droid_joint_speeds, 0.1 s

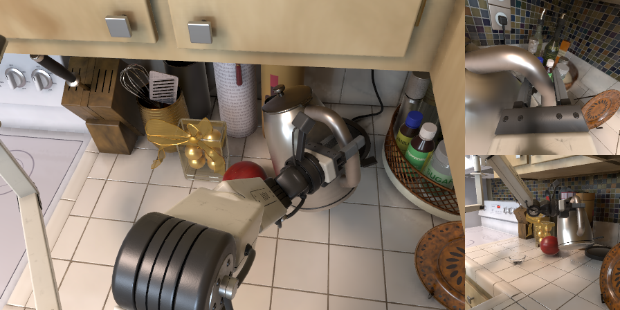R joints -34 20 121 37 -57 136, 606 223 1200, 100 7 0, 6 -93 36, 33. Camera 195 -68 1740, 33 55 -77, 81 -58 -7

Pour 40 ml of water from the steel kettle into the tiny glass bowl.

[0.14, -0.20, 0.23, -0.71, 0.18, -0.06, 0.67]
